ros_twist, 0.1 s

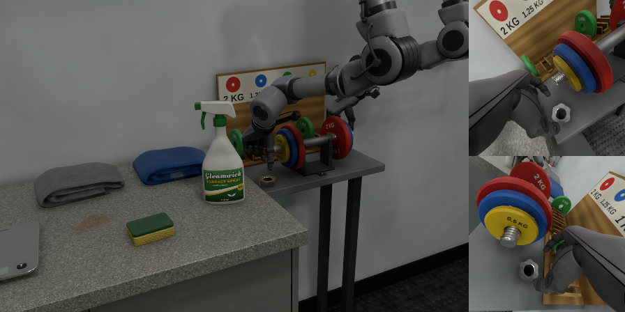R 267 -148 63, 0 0 -100, 62 79 0, 37, tips 15 11 124, 24 82 125, 5 44 74, -11 40 66, -27 37 60. L 270 210 68, -5 -7 -100, -92 39 2, 36, tips 15 -11 124, 24 -82 126, 5 -43 74, -11 -40 66, -27 -37 60. Base. Camera -516 1016 529, 70 -61 -36, -67 -74 -5

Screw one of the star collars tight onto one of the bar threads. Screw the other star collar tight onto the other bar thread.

right_twist: {linear: {x: -0.019, y: -0.001, z: -0.031}, angular: {x: 0.00, y: 0.00, z: 0.00}}
right_gripper: {position: 0.037}
right_thumb: {thumb_x: 0.000, thumb_y: 0.000, thumb_z: 0.000}
right_index: {index_x: 0.000, index_y: 0.000, index_z: 0.000}
right_middle: {middle_x: 0.000, middle_y: 0.000, middle_z: 0.000}
right_ring: {ring_x: 0.000, ring_y: 0.000, ring_z: 0.000}
right_little: {little_x: 0.000, little_y: 0.000, little_z: 0.000}
left_twist: {linear: {x: 0.012, y: -0.007, z: -0.045}, angular: {x: 0.18, y: -0.12, z: -0.45}}
left_gripper: {position: 0.037}
left_thumb: {thumb_x: 0.000, thumb_y: 0.000, thumb_z: 0.000}
left_index: {index_x: 0.000, index_y: 0.000, index_z: 0.000}
left_middle: {middle_x: 0.000, middle_y: 0.000, middle_z: 0.000}
left_ring: {ring_x: 0.000, ring_y: 0.000, ring_z: 0.000}
left_little: {little_x: 0.000, little_y: 0.000, little_z: 0.000}
cmd_vel: {linear: {x: 0.000, y: 0.000}, angular: {z: 0.00}}
